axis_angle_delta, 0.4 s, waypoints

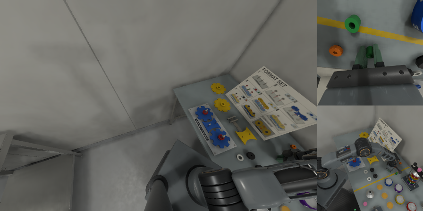R 455 -401 869, 0 1 -100, -97 26 0, 18. Base. Camera -3 204 1600, 43 28 -86, 55 -84 0

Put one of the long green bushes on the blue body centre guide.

position: 0.0 0.3 4.8; gripper: 0.8
base: 0.0 0.0 0.0
